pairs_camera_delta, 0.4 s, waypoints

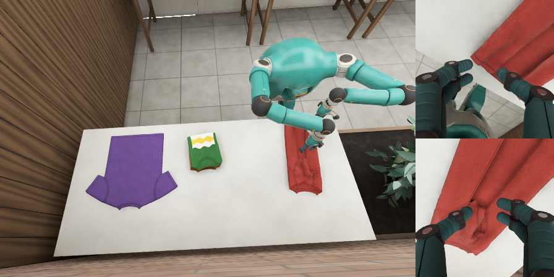R 539 57 1139, 4 47 88, 88 -44 19, 34, tips 0 -26 146, 12 25 147, -12 25 147. L 632 -111 1225, 1 43 90, -82 53 -24, 34, tips 0 26 146, 12 -25 147, -12 -25 147. Base. Camera 1963, -4 -43 -90

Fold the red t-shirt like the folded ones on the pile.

R: position x=-16 y=-33 z=+17 rotation rx=+1.3 ry=-5.9 rz=-10.8 grip=+2 thumb thumb_x=+0 thumb_y=+0 thumb_z=+0 index index_x=+0 index_y=+1 index_z=+0 middle middle_x=+0 middle_y=+0 middle_z=+0 | L: position x=+4 y=+1 z=+0 rotation rx=-1.1 ry=-5.0 rz=-11.0 grip=+2 index index_x=+0 index_y=+0 index_z=+0 middle middle_x=+0 middle_y=+0 middle_z=+0 | base forward=+0 left=+0 turn_left=+0.0
